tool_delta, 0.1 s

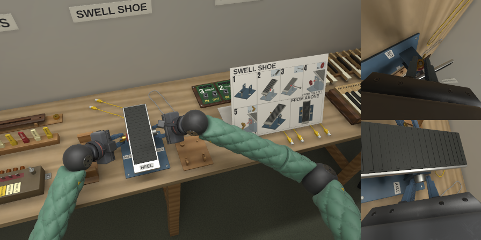R -79 811 622, -67 67 33, -22 -60 77, 27. L -214 810 583, 44 52 73, -18 -75 63, 19. Base. Camera 881, 1 77 64, 100 -2 0

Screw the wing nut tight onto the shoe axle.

R500500500500500500473 L500500500500500500538 B500500500
